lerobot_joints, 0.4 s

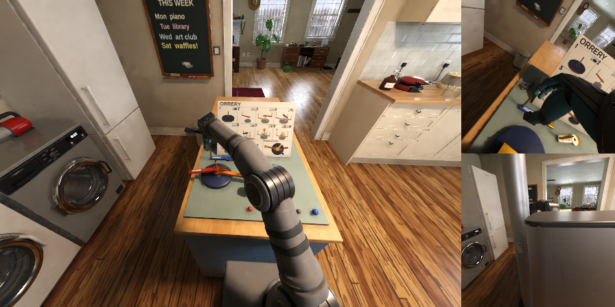R joints -25 41 12 55 -27 50 54, 605 306 1017, 2 23 -97, 99 -11 0, 38, tips 13 14 104, 20 64 105, 5 65 105. Torso joints 495. Base. Head 3 41. Camera 23 163 1475, 75 4 -66, 5 -100 0
{"j1.pos": -24.9, "j2.pos": 40.7, "j3.pos": 11.7, "j4.pos": 55.4, "j5.pos": -26.9, "j6.pos": 49.8, "j7.pos": 53.6, "grip.pos": 48, "thumb_x.pos": 12.8, "thumb_y.pos": 13.7, "thumb_z.pos": 104.4, "index_x.pos": 20.1, "index_y.pos": 64.2, "index_z.pos": 105.0, "middle_x.pos": 5.2, "middle_y.pos": 65.1, "middle_z.pos": 105.1, "t1.pos": 495.4, "forward.pos": 0.0, "left.pos": 0.0, "turn_left.pos": 0.0, "pan.pos": 2.8, "tilt.pos": 41.5}

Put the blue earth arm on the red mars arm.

{"j1.pos": -23.6, "j2.pos": 39.5, "j3.pos": 10.7, "j4.pos": 59.1, "j5.pos": -26.9, "j6.pos": 47.1, "j7.pos": 55.3, "grip.pos": 55, "thumb_x.pos": 12.8, "thumb_y.pos": 10.6, "thumb_z.pos": 104.4, "index_x.pos": 20.1, "index_y.pos": 67.2, "index_z.pos": 105.0, "middle_x.pos": 5.2, "middle_y.pos": 68.1, "middle_z.pos": 105.1, "t1.pos": 495.4, "forward.pos": 0.1, "left.pos": 0.1, "turn_left.pos": 0.0, "pan.pos": 2.7, "tilt.pos": 41.5}
